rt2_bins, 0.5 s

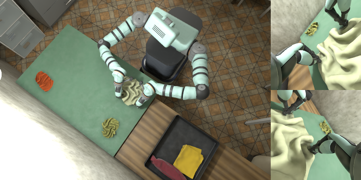R 668 -53 19, 1 1 -100, 93 37 2, 0, tips 12 42 104, 18 38 104, 4 38 105. L 642 93 20, 1 0 -100, -100 6 -1, 0, tips 10 -42 103, 17 -33 102, 2 -43 106. Base. Camera 823 202 1245, -20 -15 -97, -57 82 -1

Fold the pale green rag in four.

0 126 124 153 128 128 123 255 128 128 128 128 128 128 128 128 128 130 131 153 128 128 128 254 128 128 128 128 128 128 128 128 128 128 128 128
